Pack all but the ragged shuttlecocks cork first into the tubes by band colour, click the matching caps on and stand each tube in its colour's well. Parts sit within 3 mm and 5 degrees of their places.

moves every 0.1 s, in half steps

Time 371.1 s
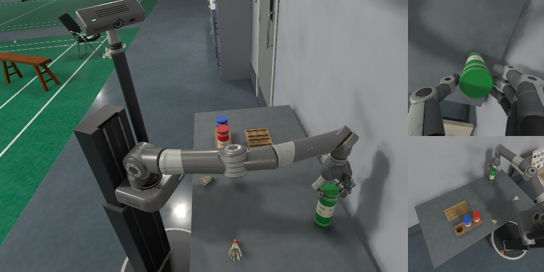C537 R612732445502600502597498524068t500453676i530544678m500545679r470544678e512667431

Rt500505500i500495500m500494500r500495500
Rt500501500i500495500m500499500r500495500
Rt500500499i500494500m500500499r500495500
Ri500494500r500495500
Ri500494500r500495500
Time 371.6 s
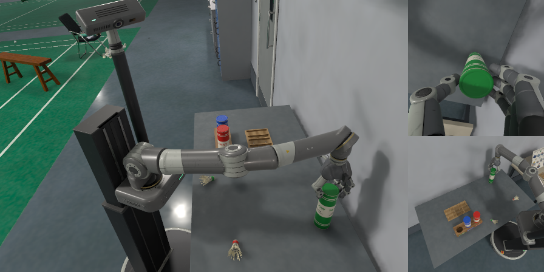C537 R612732445502600502597498524068t500454676i530536679m500544678r470537678e512667431

Ri500494500r500495500
Ri500494500r500495500
Ri500494500r500495500
Ri500499499r500495500
Ri500498499r500499500
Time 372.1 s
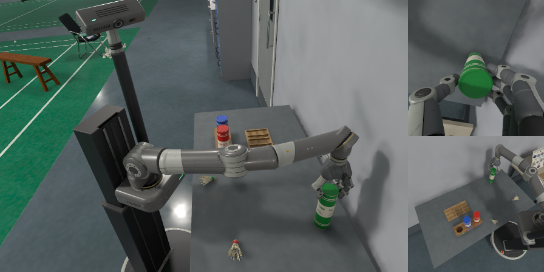C537 R612732445502600502597498524068t500453676i530531678m500544678r470531678e512667431

Rt500508499i500495499m500496500r500497499
Rt500516497i500491498m500492499r500494498
Rt500522496i500489497m500490499r500490497
Rt500520496
R501482502t500520496i500488497m500489498r500489497
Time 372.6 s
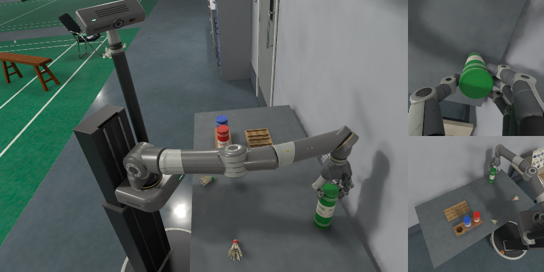C537 R612732445502600502597498524064t500456675i530530678m500543678r470530678e512667431

R506452506
R512440521
R511456545t500520496m500489499
R513472557
R509478562
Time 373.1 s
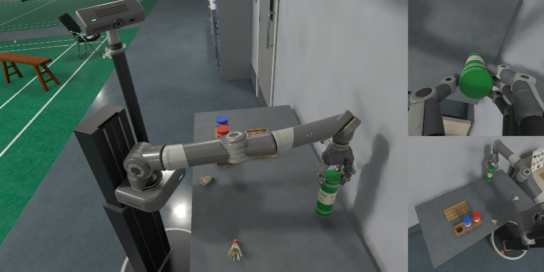C537 R615720455502600502597498524064t500456675i530530678m500542678r470530678e515665447

R495478578
R486476587e494484489
R475478593e493482481
R472480601e492480490
R464482604500498500500e495480498
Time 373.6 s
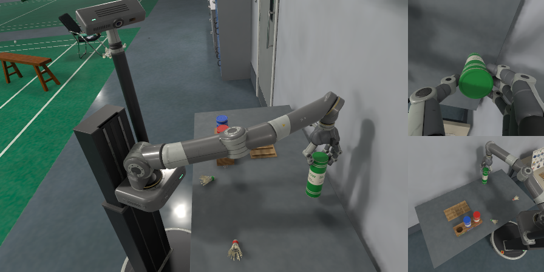C537 R609714481503600501597497524064t500456675i530530678m500542678r470530678e515661449

R460482603502494499500
R458484599503490501500
R458484599501488502500
R455486601501486502500
R452488599503486501500
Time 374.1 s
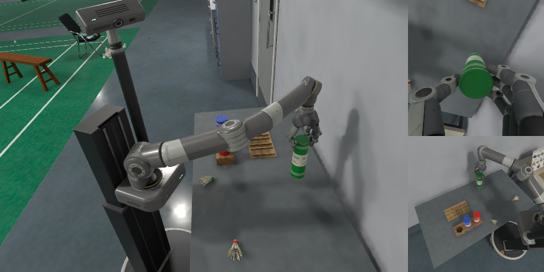C537 R597711509502600501594497534064t500456675i530530678m500542678r470530678e514656453

R451488597502486499500
R451488597500484500500
R450490598501484502500
R449490596501486502500
R448490594500486500500
